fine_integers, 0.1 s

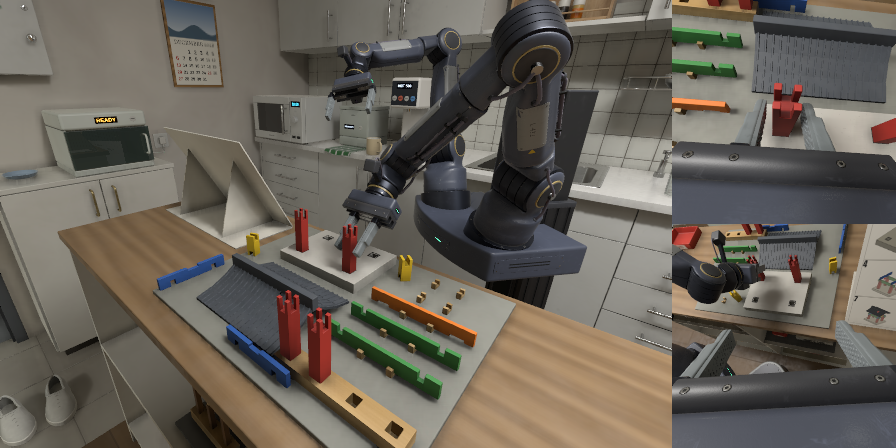R 411 -109 1202, 29 70 -65, 83 -53 -19, 110. L 478 257 968, 59 48 -65, 63 -77 0, 37. Base. Camera 610 846 1269, -16 -91 -38, -99 17 1
41052,-10898,120166,-21950,-10840,-8438,11000,47767,25665,96828,-24719,-8876,-11373,3700,0,0,0

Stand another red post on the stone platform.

41038,-10891,120171,-21948,-10845,-8451,11000,47441,25429,97349,-24721,-8879,-11377,3700,2,13,-2
